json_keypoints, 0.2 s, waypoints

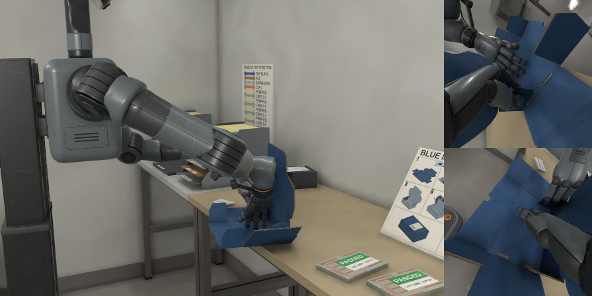R 525 -10 823, -7 -28 -96, 25 92 -29, 28, tips 58 103 74, 33 142 96, 6 153 101, -22 144 97. L 598 165 840, 45 -12 -89, 18 98 -4, 0, tips 16 -43 122, 24 -57 126, 6 -45 64, -13 -42 57. Base. Camera -5 -1288 1344, 31 93 -18, 95 -32 -2
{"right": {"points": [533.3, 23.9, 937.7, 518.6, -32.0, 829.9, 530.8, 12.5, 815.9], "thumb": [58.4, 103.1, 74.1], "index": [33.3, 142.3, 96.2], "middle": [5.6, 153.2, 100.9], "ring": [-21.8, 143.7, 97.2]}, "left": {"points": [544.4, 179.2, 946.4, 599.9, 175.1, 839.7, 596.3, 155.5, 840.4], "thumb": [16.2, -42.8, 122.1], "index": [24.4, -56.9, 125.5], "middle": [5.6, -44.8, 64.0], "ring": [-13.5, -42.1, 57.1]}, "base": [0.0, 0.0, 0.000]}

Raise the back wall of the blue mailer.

{"right": {"points": [537.9, 23.4, 928.1, 522.3, -30.1, 820.5, 530.6, -0.1, 809.5], "thumb": [58.3, 103.5, 74.2], "index": [33.3, 142.0, 96.4], "middle": [5.6, 142.3, 111.9], "ring": [-21.9, 143.0, 97.7]}, "left": {"points": [548.5, 176.8, 933.4, 601.9, 173.6, 825.5, 598.1, 154.0, 826.1], "thumb": [19.6, -65.1, 112.0], "index": [22.1, -29.2, 110.9], "middle": [5.6, -44.9, 64.1], "ring": [-13.2, -41.4, 57.6]}}
